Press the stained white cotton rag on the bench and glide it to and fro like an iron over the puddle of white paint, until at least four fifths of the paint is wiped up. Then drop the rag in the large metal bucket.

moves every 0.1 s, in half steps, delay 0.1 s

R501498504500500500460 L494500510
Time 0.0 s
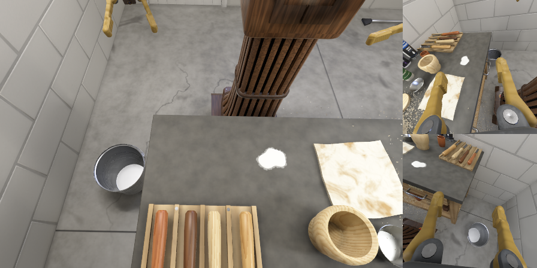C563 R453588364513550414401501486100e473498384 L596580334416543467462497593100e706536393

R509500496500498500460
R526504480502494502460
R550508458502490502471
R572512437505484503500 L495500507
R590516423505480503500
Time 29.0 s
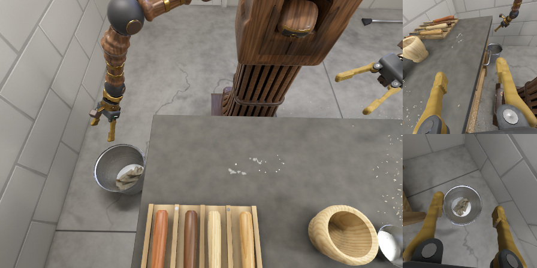C563 R395694352457577452425500566100e448583383 L597611334416543467462496593100e706568393

R506482511e514492481
hold
hold
hold
hold
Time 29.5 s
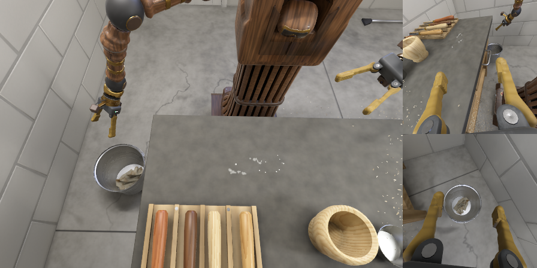C563 R395693353457577452425500566100e449581382 L597611334416543467462496593100e706568393

hold
hold
hold
hold
hold
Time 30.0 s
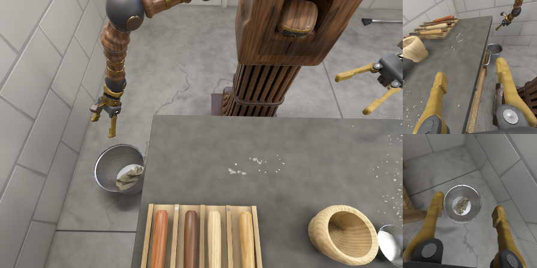C563 R395693353458577452425500566100e449581382 L597611334416543467462496593100e706568393

hold
hold
hold
hold
hold
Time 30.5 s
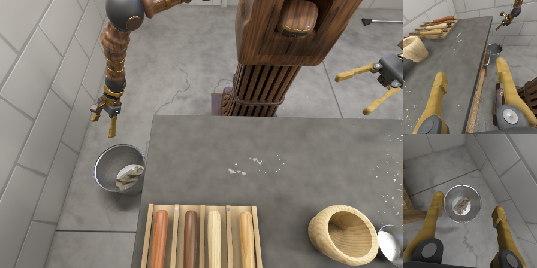C563 R395693353458577452425500566100e449581382 L597611334416543467462496593100e706568393

hold
hold
hold
hold
hold
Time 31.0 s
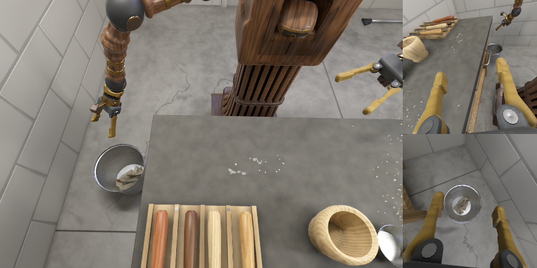C563 R395693353458577452425500566100e449581382 L597611334416543467462496593100e706568393

done
